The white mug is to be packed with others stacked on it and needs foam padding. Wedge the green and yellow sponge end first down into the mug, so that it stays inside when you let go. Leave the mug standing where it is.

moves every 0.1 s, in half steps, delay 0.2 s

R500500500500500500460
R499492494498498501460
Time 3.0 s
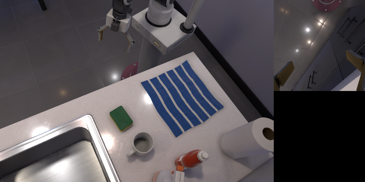C564 R490688404487598486594508467144

R500480487496494500460
R499460465491484500460
R501444440486474498468
R500436414480466496500
R500438394478464495500
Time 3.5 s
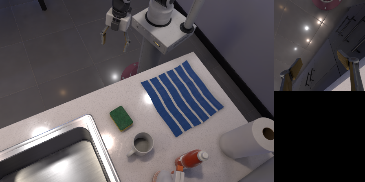C564 R490683400488598481596506473093

R499446384476462496500
R501456378476460496500
R501464374475460494500
R501472374475460494500
R500478372473460495500
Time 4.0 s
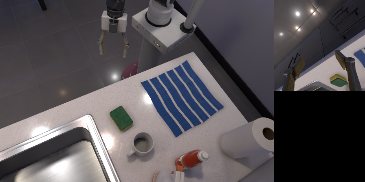C564 R491672376499594465600501499093

R500482372472462496500
R500488372472462496500
R501492374472462496500
R501498374472462496500
R499502375472462496500
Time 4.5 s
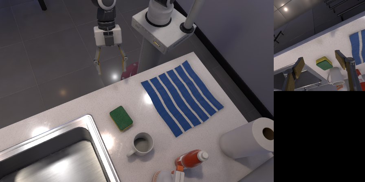C564 R491668350514586450596500527093

R501508383472466496500
R500512394472468497500
R501512416477476497500
R500512438484482499500
R501508464488490499500
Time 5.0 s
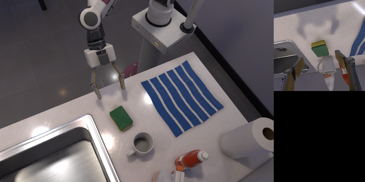C564 R491669327529575441587505549093

hold
hold
hold
R501504497500500500500
R509518491501498497500
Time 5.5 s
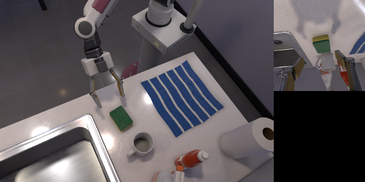C564 R491670323532572439585507553093

R518538483503494497500
R528562474503492492500
R530578471505490491500
R527580472503492492500
R522572477502494495500
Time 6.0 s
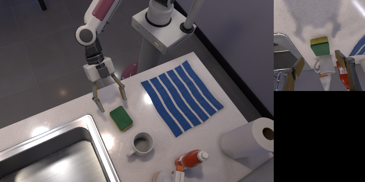C564 R495678319537572441583503556093

R514552483
R508534490
R504518494
hold
hold
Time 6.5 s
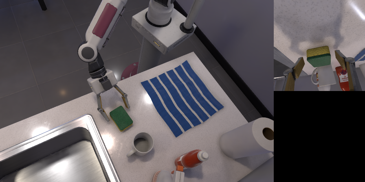C564 R498689315540572443581501558093

hold
R500500500500500500460
R500498500500500500460
R500498500500500500460
hold
R500500500500500500471
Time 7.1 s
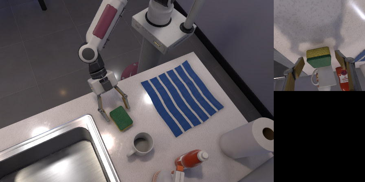C564 R498689315540572443581501558075

hold
hold
hold
hold
hold
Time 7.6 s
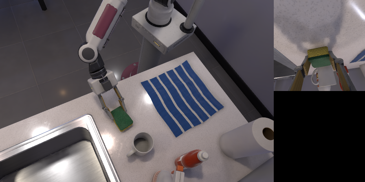C564 R498689315540572443581501558048

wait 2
R498494501500498504500
R496486502500492509500
R496472500498486519500
R496458500497480528500
R496448500496474535500
R496444500498472538500
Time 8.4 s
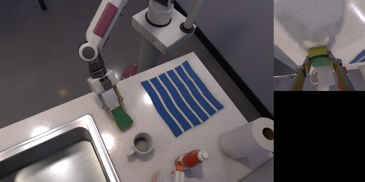C564 R497687316539574444578506562048

R497442499496470539500
R498440496496472539500
R500440496496472539500
R504442494499472540500
R503442492499470540500
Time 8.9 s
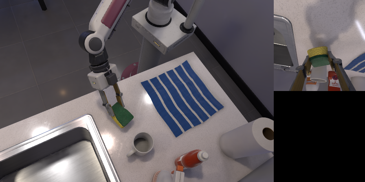C564 R497675315528581449560527575048

R505442491499470540500
R506442489498470538500
R510442489498472538500
R513444485498472538500
R515444484497472541500
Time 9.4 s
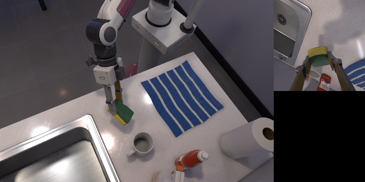C564 R498663314515587452533541585048

R517446479499470540500
R519448478499470540500
R521450475499470540500
R525454473498470538500
R528456470498472538500
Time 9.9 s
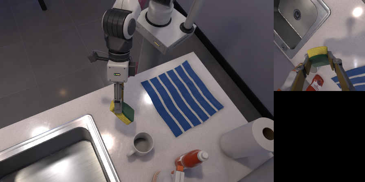C564 R501652310500588453502547588048

R531460466498472538500
R533466463499472540500
R534470460499470540500
R536478459501470539500
R538482458501470539500
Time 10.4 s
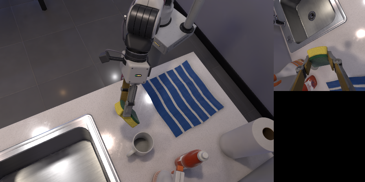C564 R507643303485586450471544585048

R540490457501470539500
R542496457501470539500
R541504455501470539500
R541508455502470539500
R540516457502470539500
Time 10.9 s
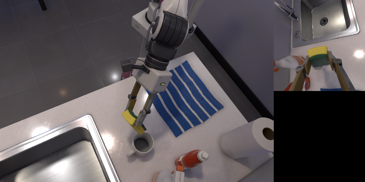C564 R515641295473580446442531576048

R539520460504470538500
R536526464504472538500
R533528467505472535500
R526526475504478529500
R518518483503484521500
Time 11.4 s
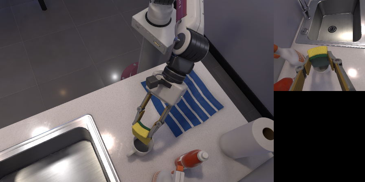C564 R522644286464573442422510562048

R508512490
R505506496500496504500
hold
hold
hold
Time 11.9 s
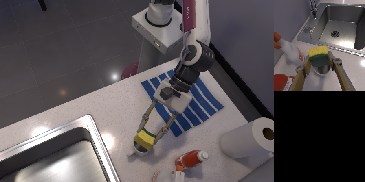C564 R526648283461569440416500554048

R501508502501500497500
R502518504
R502528504503500497500
R501534502503500497500
R500536500
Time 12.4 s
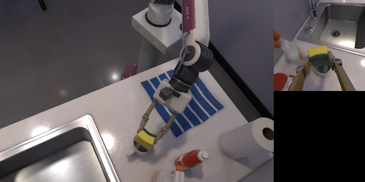C564 R526650284462570440416501554048

R500536500
R500536500
R500540500
R500546500
R500550500
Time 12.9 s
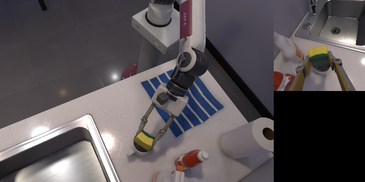C564 R526657284463571440416501554048

R500544500
R500534500
R500518500
hold
hold
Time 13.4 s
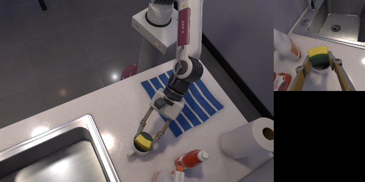C564 R526665283463571440416501554048

hold
R500500500500500500527
hold
hold
hold
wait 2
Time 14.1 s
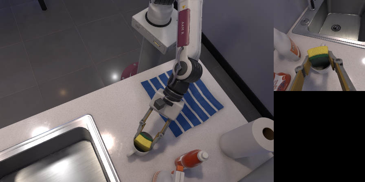C564 R526666284463571440416501554069

R500498500
R500488500
R500476500
R497460497
R495450494501500502460
R491450491501500502460
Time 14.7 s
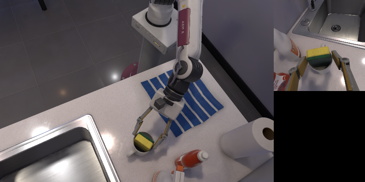C564 R526663284463571440416501554075

R493460490501500502460
R494476492
hold
R497496499500500500460
R497498499500500500474
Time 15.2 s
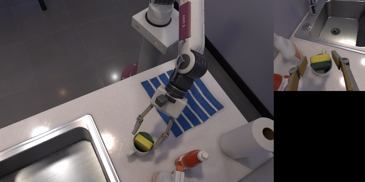C564 R525655282462571441416500554057

hold
R500500500
hold
hold
hold
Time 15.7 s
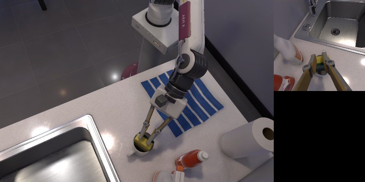C564 R524655282462571441416500554018

R500508500
R500518500
R500532500
R500540500
R500544500
R500544500
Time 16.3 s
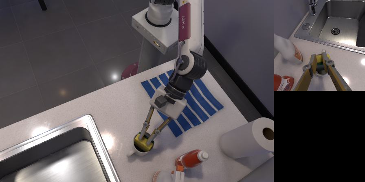C564 R524658282462571441416500554018

R501540502
R501534502
R501524502
R500516500
R500510500
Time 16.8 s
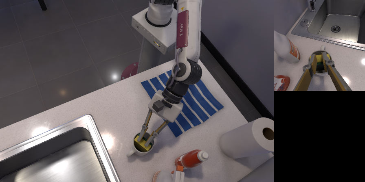C564 R524666282462571441416500554018

hold
hold
hold
R501490502
R503476505500500500540
R509450514500500500540
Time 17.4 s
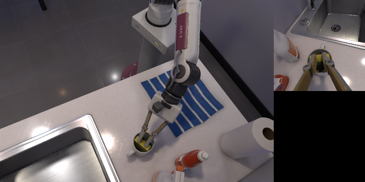C564 R524668282462571441416500554018

R515428524500500500540
R526414537500500500540
R531412547500500500540
R535422552500500500540
R532436551500500500533
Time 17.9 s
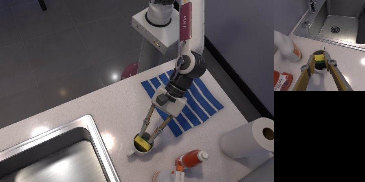C564 R527656286462571441416500554052

R527454540
R519470531
R510484517
hold
hold
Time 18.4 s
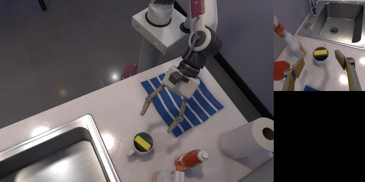C564 R533644295462571440416500554092

R500500500
hold
hold
hold
hold
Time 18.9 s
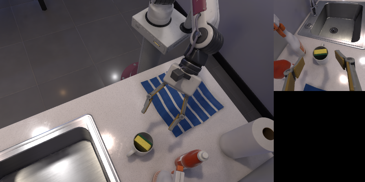C564 R533644296462571440416500554092

hold
hold
hold
hold
hold
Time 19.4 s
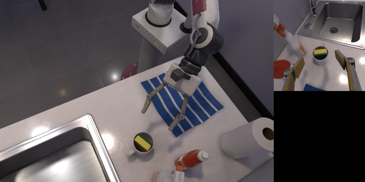C564 R533644296462571441416500554092

done
